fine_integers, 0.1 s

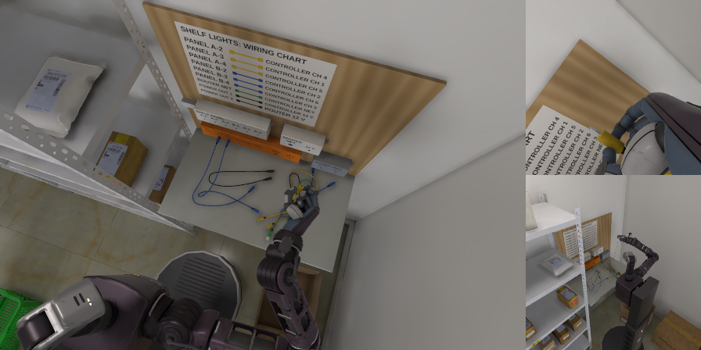R 455 -336 1362, 85 53 -1, 51 -82 -25, 2, tips 15 29 91, 16 48 91, 5 38 54, -9 36 48, -18 35 44. Base. Camera 250 -314 1977, 31 10 -94, 31 -95 1
45460,-33612,136229,-18896,-2930,-17351,173,1514,2854,9063,1570,4799,9150,540,3776,5400,-861,3581,4834,-1809,3487,4370,0,0,0

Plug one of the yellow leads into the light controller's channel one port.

44133,-32788,135588,-19036,-3420,-17320,0,1606,3257,8925,1633,4403,8957,542,3784,5401,-885,3517,4822,-1779,3489,4358,23,-1,2
